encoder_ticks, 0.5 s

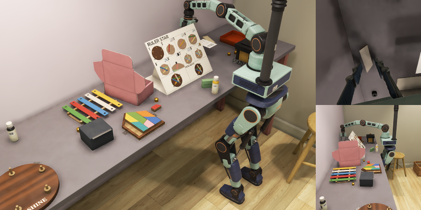R joints 18 74 17 33 -7 77 -108, 709 -111 40, -1 18 -98, -99 -13 -1, 46. Torso joints 403. Base. Camera -783 1586 1124, 59 -56 -59, -70 -72 -2
2254,2888,2246,2421,1969,2926,817,46,403,0,0,2048

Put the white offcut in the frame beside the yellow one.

2255,2887,2246,2425,1969,2924,817,7,403,0,0,2048
